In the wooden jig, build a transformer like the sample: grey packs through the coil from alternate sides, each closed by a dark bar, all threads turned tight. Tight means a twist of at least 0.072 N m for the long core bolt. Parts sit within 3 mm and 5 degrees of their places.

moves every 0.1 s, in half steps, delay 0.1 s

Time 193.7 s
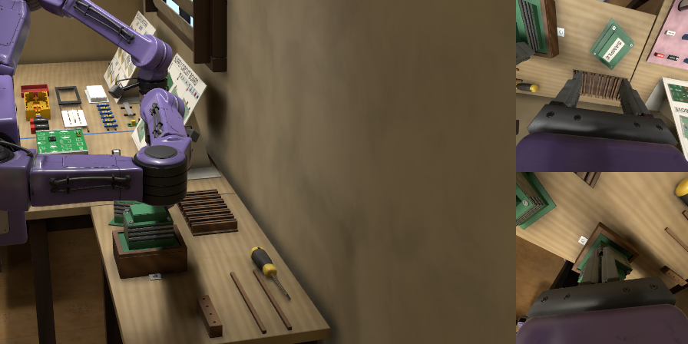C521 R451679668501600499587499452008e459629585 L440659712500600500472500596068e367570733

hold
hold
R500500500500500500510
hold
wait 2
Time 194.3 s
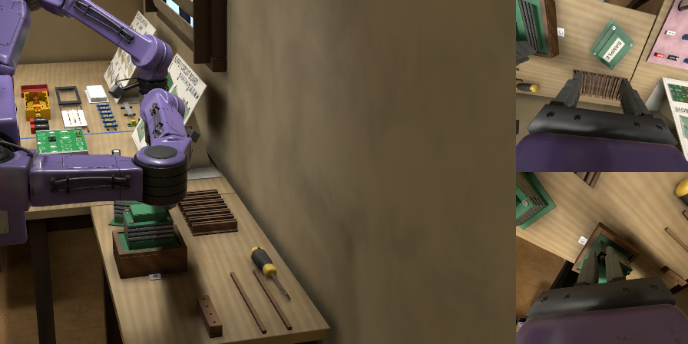C521 R451679668501600499587499452018e459629585 L440659712500600500472500596068e367570733

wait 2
R500476500500502500500
R502452498500512500516
R515446493502550500500e501452490
R529458484502592498500e500446480
R544476480502620498500e500450476
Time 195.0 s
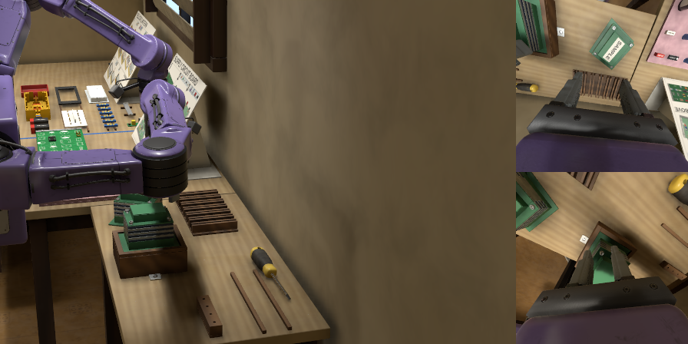C521 R453672668501600500578499437034e459622584 L440659712500600500472500596068e367571733

R550488474502632498500e498450472
R554498475502634500500e496454472
R554504475502634500500e496462476
R554504475502634498500e494462475
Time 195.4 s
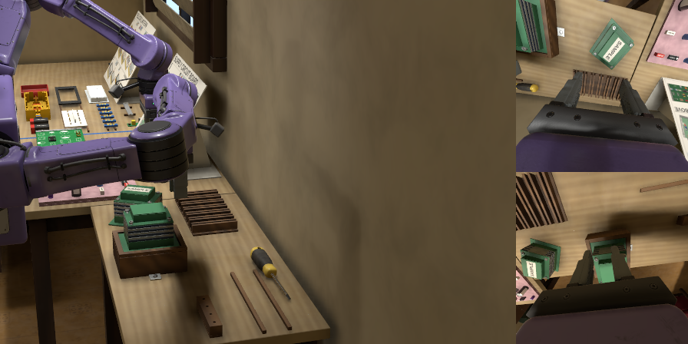C521 R461670664501600500510500401034e459614579 L440659712500600500472500596068e367571733

R554506475502634498500e494464479
R555510473504634498500e494466481
R554512475504634498500e493470485
R552512474504634498500e493472489
